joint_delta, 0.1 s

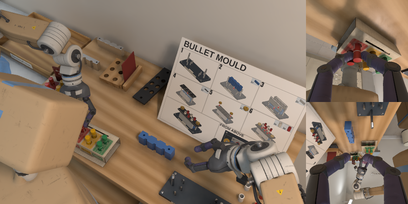R joints 124 51 -119 110 -32 40 -13, 380 -141 174, -6 74 -67, -100 -7 0, 24, tips 0 -21 146, 0 20 147. L joints 119 52 -115 125 -63 33 -53, 269 234 70, -27 -33 -91, 78 -63 0, 11, tips 0 15 145, 0 -13 146. Torso joints 469. Base. Camera -34 -427 1009, 44 46 -77, 70 -71 -3

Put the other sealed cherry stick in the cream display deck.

R500500500500500500500501t500500501i500500500 L490500497500504488497489t500491496i500514494
